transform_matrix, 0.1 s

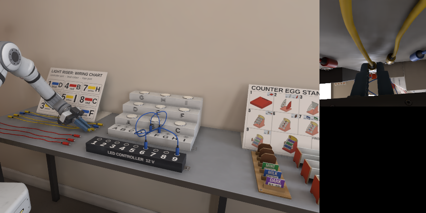R 263 526 25, 79 -29 -54, 35 94 1, 12. Base. Camera 584 -418 427, 4 96 -29, 100 -3 3
matrix: -0.498 0.353 0.792 0.263 0.197 0.935 -0.293 0.526 -0.844 0.010 -0.536 0.025; gripper: 0.012
base: 0.000 0.000 0.000

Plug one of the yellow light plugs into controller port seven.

matrix: -0.509 0.403 0.761 0.275 0.277 0.913 -0.298 0.521 -0.815 0.059 -0.576 0.065; gripper: 0.000
